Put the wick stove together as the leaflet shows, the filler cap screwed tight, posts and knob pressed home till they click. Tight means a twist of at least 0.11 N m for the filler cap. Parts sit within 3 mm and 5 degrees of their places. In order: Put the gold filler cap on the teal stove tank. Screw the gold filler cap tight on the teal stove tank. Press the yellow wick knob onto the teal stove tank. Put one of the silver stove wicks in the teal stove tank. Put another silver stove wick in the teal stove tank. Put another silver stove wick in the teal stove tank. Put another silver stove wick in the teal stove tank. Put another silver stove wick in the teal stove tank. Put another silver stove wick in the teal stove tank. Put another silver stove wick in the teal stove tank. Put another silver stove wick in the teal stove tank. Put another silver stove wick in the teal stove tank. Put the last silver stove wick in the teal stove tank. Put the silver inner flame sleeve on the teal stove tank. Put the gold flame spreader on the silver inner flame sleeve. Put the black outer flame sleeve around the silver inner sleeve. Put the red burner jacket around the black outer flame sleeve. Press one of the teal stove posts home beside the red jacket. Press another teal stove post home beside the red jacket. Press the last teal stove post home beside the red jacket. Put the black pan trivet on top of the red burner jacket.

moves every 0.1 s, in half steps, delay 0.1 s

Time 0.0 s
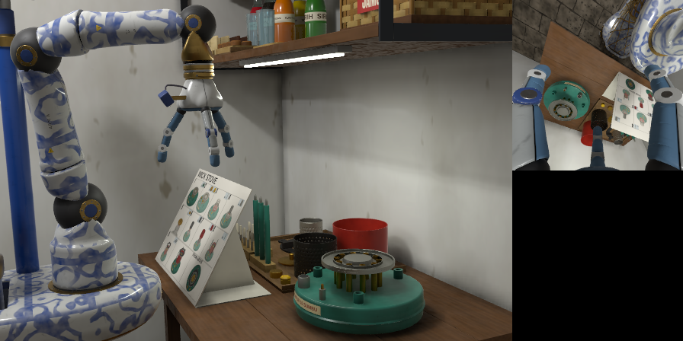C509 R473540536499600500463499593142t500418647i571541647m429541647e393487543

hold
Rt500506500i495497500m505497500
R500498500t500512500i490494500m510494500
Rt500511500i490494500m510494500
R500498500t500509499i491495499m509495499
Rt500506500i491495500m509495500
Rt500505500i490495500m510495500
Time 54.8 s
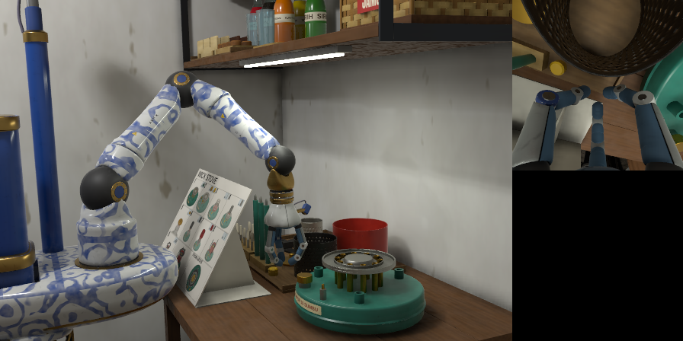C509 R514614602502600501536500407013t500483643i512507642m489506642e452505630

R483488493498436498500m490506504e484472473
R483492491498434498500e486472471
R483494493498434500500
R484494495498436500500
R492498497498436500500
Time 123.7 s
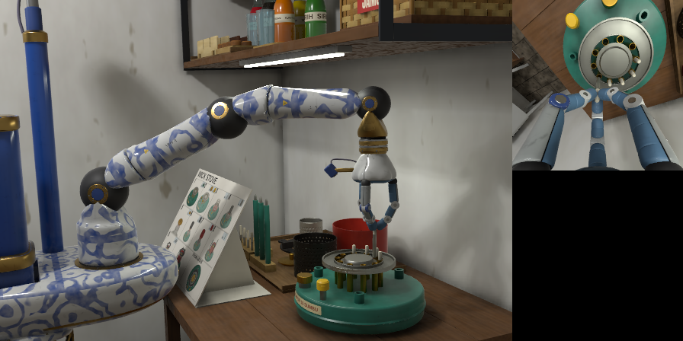C509 R562582551500600494560505580002t500490646i508505646m492504646e484524580

R500522500
R500524500e503504510
R500528500e505506512
R500538500
R498546500
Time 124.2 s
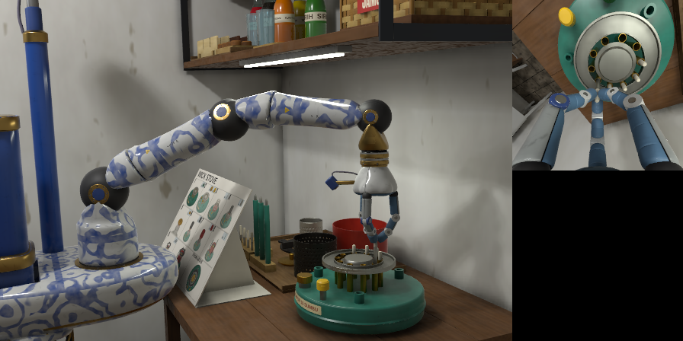C509 R562590551500600494560505580002t500490646i508505646m492504646e485525582

R496546500
R498542500
R498526500
hold
R500500500
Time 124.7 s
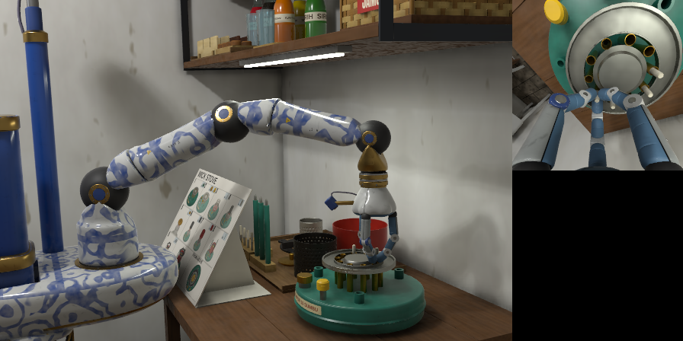C509 R561599551500600494560505580002t500490646i508505646m492504646e486526583

hold
Rt500507496i492494495m510495494
R500498500t500502499i497498498m503498498
R500496500t500499500i501500500m499500500
Rt500499500i501501500m499501500
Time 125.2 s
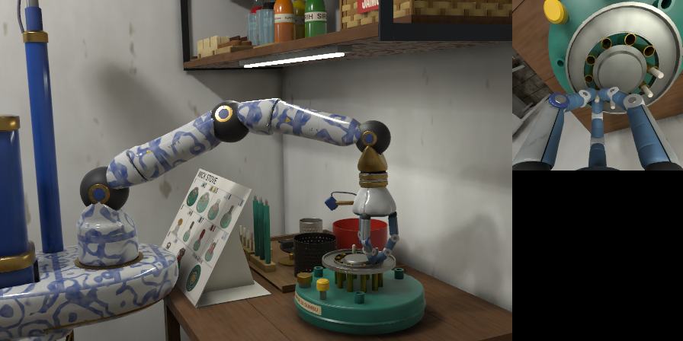C509 R561599551500600494560505580005t500489646i509505646m491504646e486526583

Rt500498500i501501500m499501500
Rt500498500i502501500m498501500
Rt500495500i505503500m495503500
Rm495503500
R500496500i504502500m496503500
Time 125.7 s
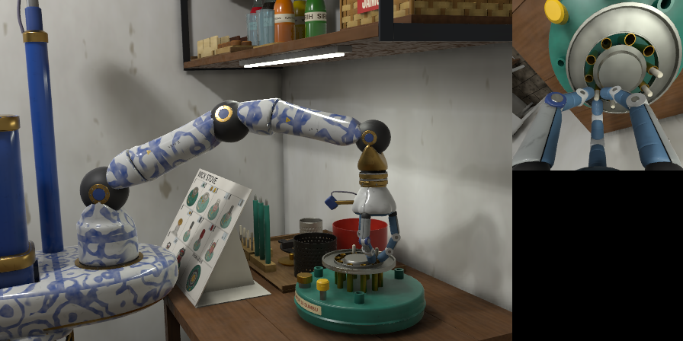C509 R561598551500600494560505580015t500484646i513508646m487507646e486526583

R500476500
R498454506t500499500
R487450535
R478460570
R470474594
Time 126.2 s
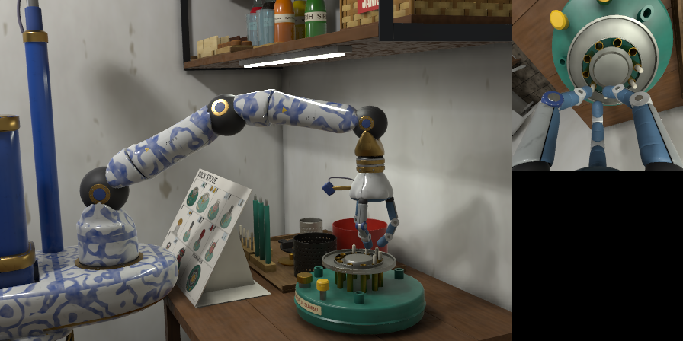C509 R559589558500600494560505580019t500482646i515509646m485509646e482520587

R466486602502500502500
R464492601
R463494603e461464561
R461496603502500500500e459466559
R461496603
